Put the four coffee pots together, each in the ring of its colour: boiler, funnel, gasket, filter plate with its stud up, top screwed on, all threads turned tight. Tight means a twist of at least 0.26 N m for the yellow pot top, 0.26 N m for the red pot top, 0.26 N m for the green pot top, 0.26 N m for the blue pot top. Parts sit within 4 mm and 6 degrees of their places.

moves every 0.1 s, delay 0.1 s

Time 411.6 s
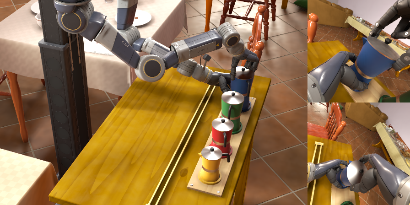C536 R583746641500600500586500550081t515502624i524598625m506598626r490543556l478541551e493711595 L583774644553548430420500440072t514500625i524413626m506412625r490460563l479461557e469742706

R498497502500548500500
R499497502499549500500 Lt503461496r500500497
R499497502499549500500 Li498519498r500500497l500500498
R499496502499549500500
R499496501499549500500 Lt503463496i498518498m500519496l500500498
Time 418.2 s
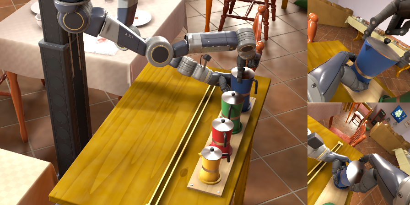C536 R584746641500600500537500593081t516502624i524598625m506598625r490543556l478541551e501699604 L583774644553548430420500439076t515501624i524411625m506409625r490460566l478461560e469741706

Lt501464498i499515500m500514498r500500497
Rt501547491 Lt501459495i499519499m500518497l501500497
R498497500500507500500 Lr500500497l501500497
R497497500500519500500 Lt501460494i498521498m499520496r500500497
R496497500500528500500 Ll500500498
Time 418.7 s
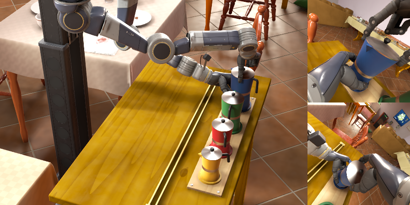C536 R584746641500600500537500593081t515502624i524598625m506598625r490543556l478541551e501698604 L583774644553548430420500439072t516497625i524412625m507410625r490460563l479461557e469741706

R496496500501530500500e480531501 L498499500r500500497l500500498
R497495500501525499500e485522506
R499498500500494500500e506491498 L499499500t503460494m500519497r500499497l500499498
R499498500
hold
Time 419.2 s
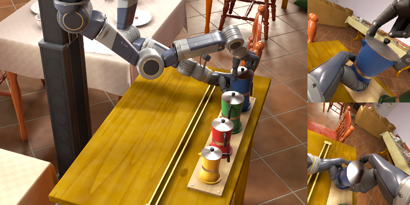C536 R583747642500600500564500577081t515502624i524598625m506598625r490543556l478541551e495710603 L583774644553548430420500440071t515497625i523412625m506410625r490460559l479460554e469741706

Lr500499498l500499498
hold
R498497500499501500500
R498497500499505499500 Lr499498499l500499499
R498497500499510499500
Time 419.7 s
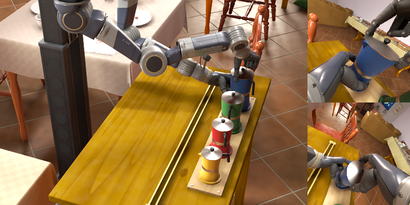C536 R583747641500600500560500580081t515502624i524598625m506598625r490543556l478541551e496708602 L583774644553548430420500439071t515498624i523412625m506410625r490459556l478459551e469741706

R498497500500512500500
R498497500500511500500
R498497500500507500500t504547491
hold
hold
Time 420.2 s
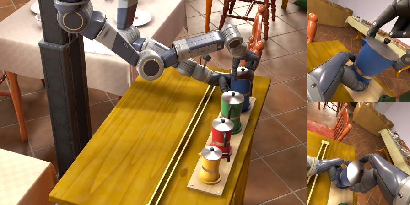C536 R583747642500600500573500568081t515502624i524598625m506598625r490543556l478541551e493712602 L583774644553548430420500440071t515498624i523412625m506410625r490457556l478458551e469741706

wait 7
L499498500
hold
hold
R498498500499521500500
R497498500499543500500
R496498502500551499500
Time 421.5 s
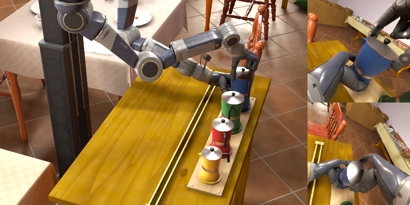C536 R583747642500600499586501551081t515502624i524598625m506598625r490543556l478541551e491714603 L583774644553548430420500440071t515498624i523412625m506411625r490457556l478458551e469741706

R497498502500552499500
R498498502500552500500
R499498501499552500500
R500498501499551500500t505547491
R499497501499548500500
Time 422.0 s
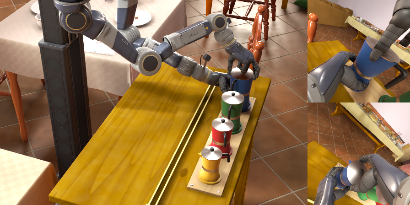C536 R583747642500600500591500459081t515502624i524598625m506598625r490543556l478541551e490715614 L583774644553548430420500440071t514498624i523412625m506410625r490457556l478458551e469741706

R498497501499531500500
L498498500
Lt505460495
hold
R498497499
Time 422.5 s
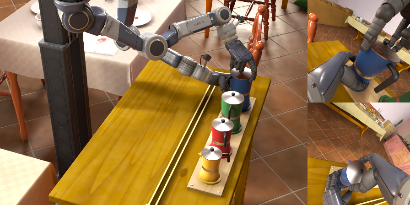C536 R583747643500600499571499429081t517502624i524598625m506598625r490543556l478541551e495706624 L583774644553548430420500440071t514498624i523412625m506410625r490457556l478458551e469741706

hold
R499496499500503500500t502547491 Lt503479500i500510500m500510499
R499494499500507500500 L498498500t499500500i499500500m500501500
Lt500501500i500498500m500498500
R498495499500497499500 L498499501t500502500i500497500m500497500
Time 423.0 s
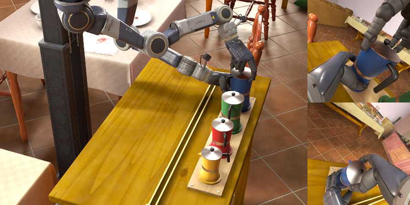C536 R583746643499600499567500425081t517502624i524598625m506598625r490543556l478541551e496704625 L583773644553548430420500440074t514500624i523412625m506410625r490457556l478458551e469741706

R498496499500482499500 Lt500502500i500496500m500496500
R498496498500464500500t501547491m501476497 L498499500t500506500i500491500m500493500r500501502l500501501
R498496497500452500500 L498499499t500507500m500493500r501503503l501503503
R498496497500448500500 Lt501503500i500494500r500502506l500502504
R498496498501447500500 Lr500501504l501502506
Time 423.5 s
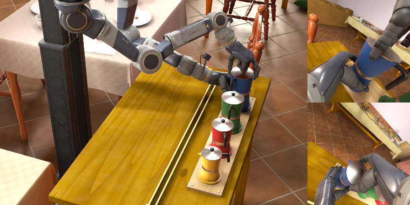C536 R583746642499600499596500473081t516502624i524598625m506598625r490543556l478541551e490714615 L583773645553548430420500439091t514508624i523402625m506402625r490459558l478460552e469741706

R499496499501447500500e500502473 Lr500500503
R499496499501448500500e508492477 Lt500495500i500506500m500505500r500500505l501500505
R500496498501449500500 Lt500495500i500505500
R500496498501451500500 Lt500495500i500505500m500505500
R500495499501458500500 Lt500498500i500505500m500505500
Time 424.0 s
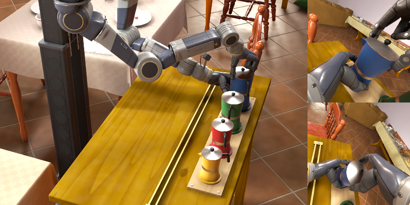C536 R583746641500600499577501564081t516502624i524598625m507598625r490543556l478541551e491714603 L583774644553548430420500439082t515502624i523406625m506405625r490460565l479461559e469741706

R499495500501465500500 Lt500501500i500505500m500505500
R499495501500469501500 Li500505500m500505500
R498496501500479500500 Li500505500m500505500
R497495501500491500500 Li500505500m500501500
R497496500 Li500505500m500499500
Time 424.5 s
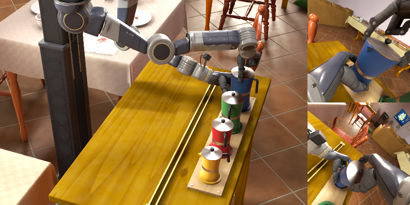C536 R584746641500600499533501594081t516502624i524598625m507598625r490543556l478541551e502698604 L583774645553548430420500439077t515503624i523413625m506411625r490459566l479461560e469741706

Lt500495501i500502500m500502500
Lt500480501i500509500m500510499r500500498l500500498
Lt501465499i499516499m500517498r500500497
L499500498t501460496i499520498m500519496l501500497
L499501498r500500497
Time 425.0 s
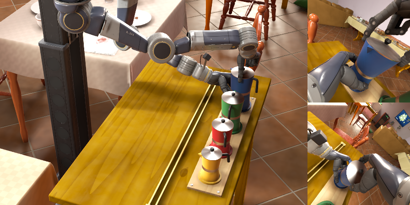C536 R583746641500600499533501595081t516502624i524598625m506598625r490543556l478541551e502697605 L583774645553548430420500439072t516500625i524414625m506412625r490459563l478461558e468741706

Li498521498m499520496r500500497l501499497
hold
Lr500500497l500500498
R498496500501501500500 Lt502461496l500500498
R498496499501511500500 L498500499i499521498r500499497l500500498
R498496499501524499500
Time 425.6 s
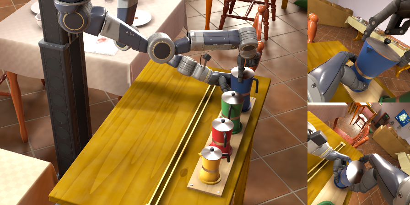C536 R583746641500600499533501594081t516502624i524598625m507598625r490543556l478541551e502697605 L583774644553548430420500439072t515499625i523414625m506412625r490460559l479460554e469741706

R497496500501531499500 Ll500499498
R497496501500537499500e478531502
R497496502500544500500e478528511 Lr499499499
R497496502500550500500
R498495501500552500500i496471501
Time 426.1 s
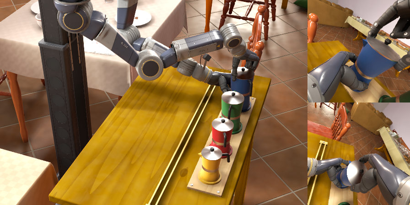C536 R583746641500600500581501559081t512502624i525598625m507599625r490543556l478541551e491714604 L583774644553548430420500440072t515499625i524414625m506412625r490458557l478459552e469741706

R498498499500500500500t511546492m498474498 L499499499500500500500
Rt520545492i493473500m496472497
Rt518546492 L499498499t505462497m499521496r500499499l500499499
Rm499474497
Lt507462497
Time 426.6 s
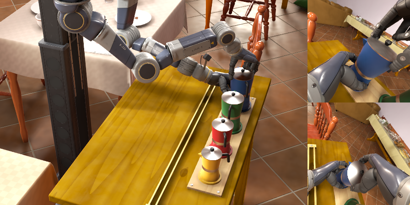C536 R582747641499600500590501543081t514502624i524597625m507598625r490543556l478541551e489717605 L583774644552548429419499441071t513499625i524414625m506411625r490458556l478459551e469741706

hold
R499496500500504499500 L499498500500498499500
R499496499500508499500 L499497499500497499500
R498496500500510499500
R499497500500511499500t512547491i496473500 Lt508462497
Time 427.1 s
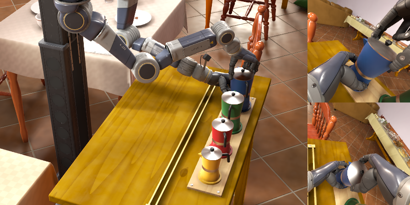C536 R582747642500600500592500540080t512502624i524596626m507598625r490543556l478541551e489717606 L583774644552548429420500440072t513499625i524414626m506411626r490457556l478458551e469741706

R499497500500509500500 L498498500
Rt517547491i495473500 Lt510462496i497521497
hold
Rt519548491i494473500m497474497
hold
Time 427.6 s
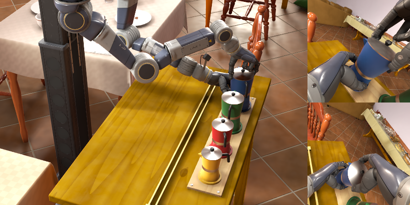C536 R582747642500600500594500533080t510502624i525596626m508598625r490543556l478541551e488718607 L583774644552548429419500441071t513499625i524414626m506411626r490457556l478458551e469741706

R499496499500504499500t520548490 Lt511462496m499522495
hold
hold
L499499499500500500500t512463496i497522497m499521496
hold
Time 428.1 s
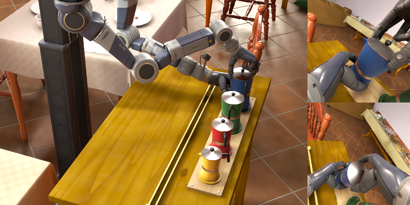C536 R582747642500600500594500533080t513502624i525596626m507598625r490543556l478541551e488718606 L582774644552548429419500441071t512498624i524413626m506412625r490457556l478458551e468741706

hold
Lt513463496
Lt511470498i498518498m499517497
R500495499 L498499498500494500500t504489501i499507500m500506500
R501494499501503500500 L498498498500491500500t500501500i500499500m500499500
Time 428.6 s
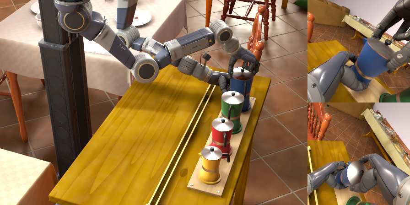C536 R582747642500600500594500533080t515502624i524596626m507598625r490543556l478541551e488718607 L583774644550548428418500443071t513498624i524413626m506412625r490457556l478458551e468741706

L499498499500492500500t499502500i500498500m500498500
Rt507548490m499478497 Lt499503500i499498500m500497500
R498498500t499548491m501480498 Lt500503500i499497500m500497500
R498500500t493547492 Lt501509499i499490500m500488499r500501502l500501501
R498501500t491547492i501473501m503481498 Lt502506500r500502506l501502505
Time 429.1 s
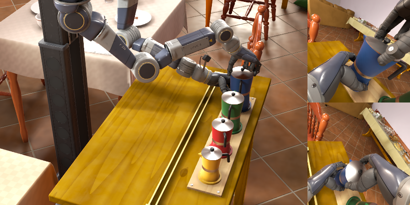C536 R583746641500600500595500531079t532502624i520596625m502594625r490543556l478541551e489717607 L583774644555548432422500437081t513503624i524408626m506407626r490457556l478458551e469741706

R498501500500500500500t490547492 Lt502503500i500492500m500493500r500501505l500502504
R498500500t490547492m503480498 Lr500501503l501502506
Rt491547491i500472500 Lr500502504
L499499500l501501504
Rt495547491i500472500m503477497
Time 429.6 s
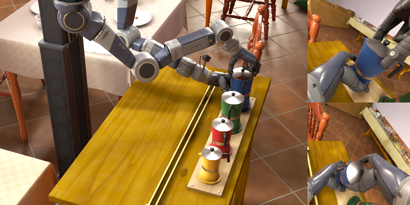C536 R583747642499600500595501531080t520502624i522597625m504597626r490543556l478541551e489717607 L583774644555548432422500437095t515508624i523398626m506398625r490460563l478461558e469741705

Lr500500502
R499501499t497525499i499486502m501488500
Rt502500500i498500500m498499500 Lr500499501
Rt502499500i498502500m498501500 Lr500499501
Rt502498500i499503500m499502500
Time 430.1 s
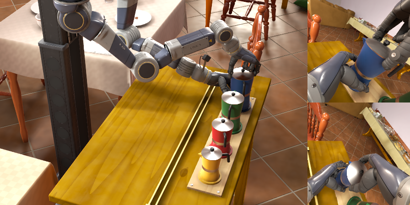C536 R583747642500600500595500531083t518500624i523598625m505598626r490543556l478541551e489717607 L583774644556548432422500437095t515508624i523398626m506398626r490460565l479461559e469741705

Rt501497499i499503500m500503500
Rt499492499i500506499m500507500r500499502l500499501
Rt498487498m501506500r500500504l500498505
Rt497492500i501503500r500499504l500499504
Rt497496500m501501500r500498506
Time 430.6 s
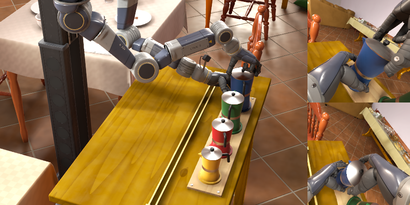C536 R583748641500600500595500531096t518489623i522606624m505605626r490543559l478540553e488718607 L583774644555548432422500437095t515508624i523398626m506398626r490460566l479461559e469741705

Rt498501501m501500500r500498505l501499505
Ri501499500m501499499r500500503l501499504
Rm501499500r500500502l501499504
Rt499501500r500500502
hold
Ri500503499
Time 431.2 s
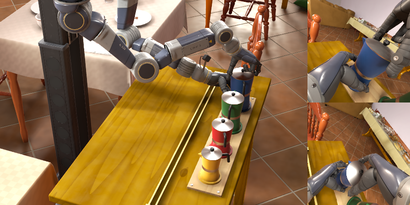C536 R583747642500600500595500531096t515489623i524603625m506605625r490541565l479539559e488718607 L583774644555548432422500437095t515508624i523398626m506398626r490460566l479461559e469741705

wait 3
Ri501502499
hold
hold
R499489500 L493494508
R499476500i500503499 L485487517
R499460500i500503499 L476481528
R499449500i500502499 L469476536
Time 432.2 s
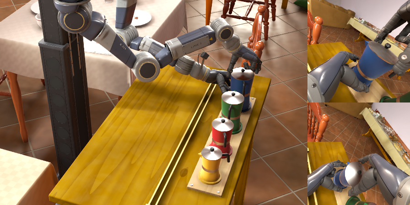C536 R583743641500600500595500531096t515490623i524603625m506605626r490541566l479539560e489716607 L580771648555548432422500437095t515508624i523398626m506398626r490460566l479461559e465741708

R499446500 L464475541
R499450500 L462476543
R499463499i500502499 L463478541
R499476499i500503499 L466481536e464476527
R499489499 L475487526e474480521
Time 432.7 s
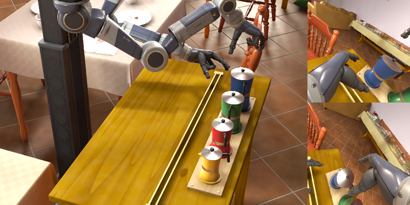C536 R583718642500600500595500531096t515489623i524601626m506605626r490541566l479539560e497706608 L561759670555548432422500437095t515508624i523398626m506398626r490460566l479461559e443733723

R499496499 L484491516e484486512
L492496508e492494505
Le498499501
hold
R498499500 L499499499
